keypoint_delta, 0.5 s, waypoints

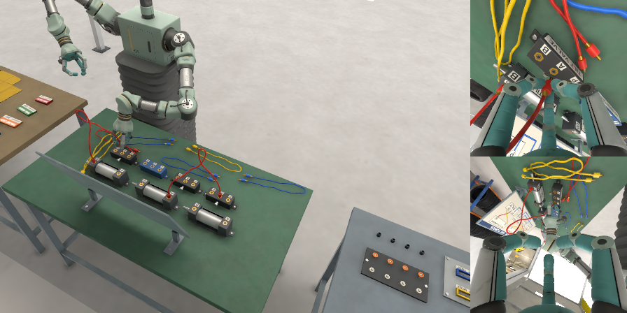R -692 883 1382, 48 64 -61, 78 0 62, 28, tips 0 -22 133, 19 11 133, -19 11 132. L -501 1142 1165, -21 94 -28, 64 35 69, 9, tips 0 12 145, 13 -7 146, -10 -5 146. Base. Camera 1234, 4 71 70, 100 -6 0

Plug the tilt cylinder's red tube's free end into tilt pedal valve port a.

R500500500t500500500i500500500m500500500 L498524496508505511491496492t500477485i468518474m532518472 B500500500
